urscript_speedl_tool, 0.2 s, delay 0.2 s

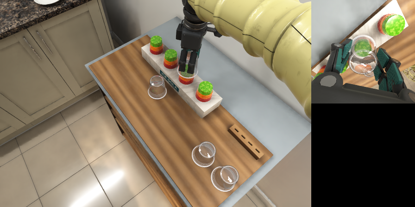R 99 520 460, 0 100 -1, -33 0 -94, 59. Camera 1566, -3 87 49, 100 3 0

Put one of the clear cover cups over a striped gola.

speedl(in_tool([0.000, 0.003, 0.071, 0.00, 0.00, 0.00]), a=5)
rq_move(122)
